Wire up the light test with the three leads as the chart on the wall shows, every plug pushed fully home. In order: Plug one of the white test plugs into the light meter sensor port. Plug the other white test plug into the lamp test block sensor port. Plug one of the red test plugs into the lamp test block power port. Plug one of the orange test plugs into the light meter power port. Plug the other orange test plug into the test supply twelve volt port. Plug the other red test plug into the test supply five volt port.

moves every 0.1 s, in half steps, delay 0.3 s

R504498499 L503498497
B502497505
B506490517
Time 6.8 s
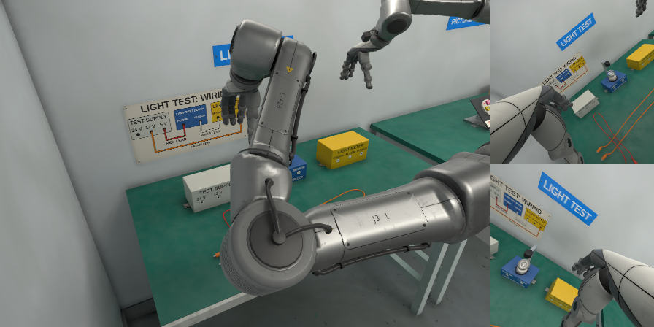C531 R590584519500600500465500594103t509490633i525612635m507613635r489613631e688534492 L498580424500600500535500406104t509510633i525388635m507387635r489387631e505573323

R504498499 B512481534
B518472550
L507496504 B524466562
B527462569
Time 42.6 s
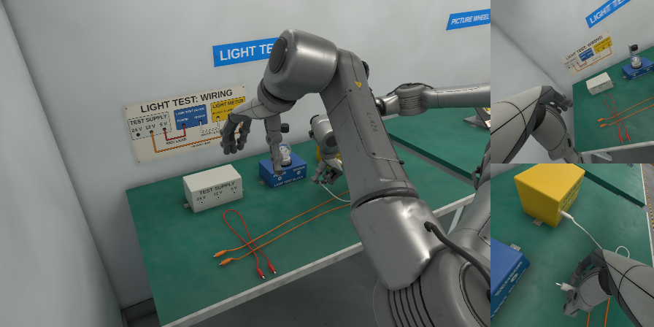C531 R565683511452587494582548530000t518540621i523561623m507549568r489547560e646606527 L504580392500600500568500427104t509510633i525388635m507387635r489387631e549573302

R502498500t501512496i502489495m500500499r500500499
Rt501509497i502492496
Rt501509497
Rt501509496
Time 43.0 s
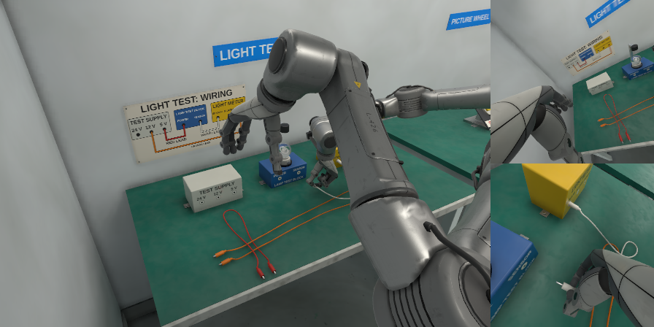C531 R560684509448585491580552530000t518540621i519561622m507549568r489547560e645607525 L504580392500600500568500427104t509510633i525388635m507387635r489387631e549573302

hold
hold
hold
hold
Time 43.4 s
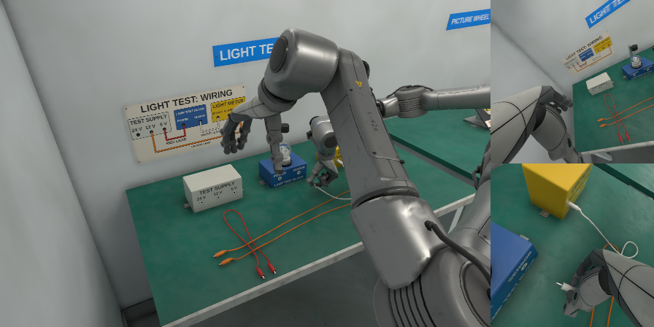C531 R560684510447585491579553530000t518539622i520562623m507549567r489547559e645607525 L504580393500600500568500427104t509510633i525388635m507387635r489387631e549573302

R494498518500502500500
R485498534
R481498543498502500500
R481498543498504500500i501490495m500500501r500500501
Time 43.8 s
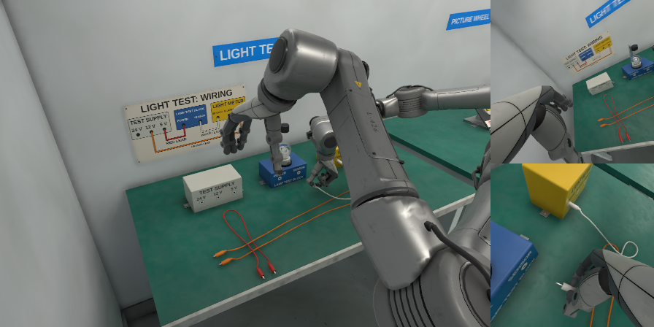C531 R560684510448585491580553530000t518539622i520562623m507549567r489547559e645607525 L504580392500600500568500427104t509510633i525388635m507387635r489387631e549573302

R481496543t501511496
R482496539500504500500t502514495i502487493
R487498532t502516494i503485492
R493498522t502518492i503483490
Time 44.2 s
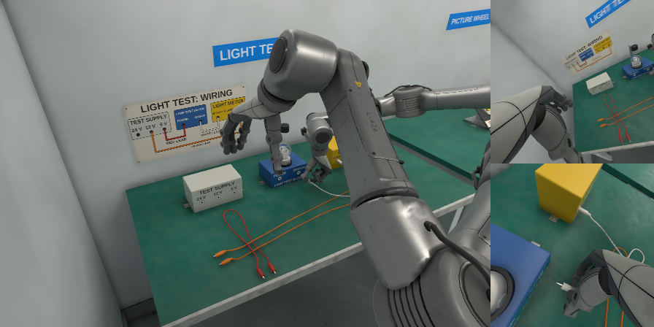C531 R556684519448585491581553528000t518539622i519561622m507549567r489547560e643606524 L504580393500600500568500427104t509510633i525388635m507387635r489387631e549573302

R495498515t502519491i503482489
R495498515t503520491i502480488
R494496520t503521491
R493498524t503524489i504478486
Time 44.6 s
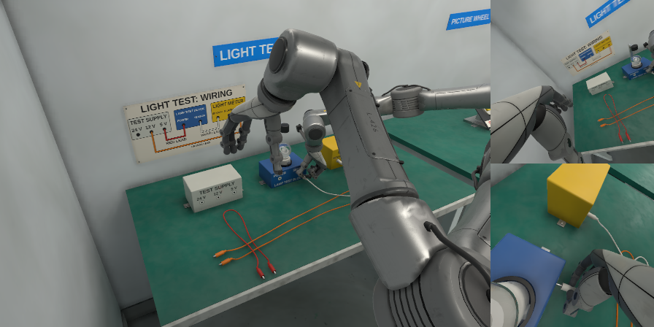C531 R553684525448585491581552526000t518540622i522561622m507549568r489547560e640605522 L504580392500600500568500427104t509510633i525388635m507387635r489387631e549573302

R492498528t503524489
R493500530t503524489i505478486
Rt503524489
R498498519t503524489
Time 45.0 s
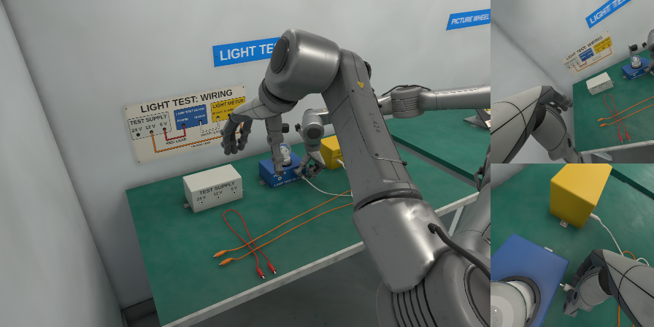C531 R552684526448585491581552527000t518540621i519561623m507549568r489547560e639605520 L505580392500600500568500427104t509510633i525388635m507387635r489387631e549573302

Rt503524489
Rt503523489
Rt503523489
Rt503523489
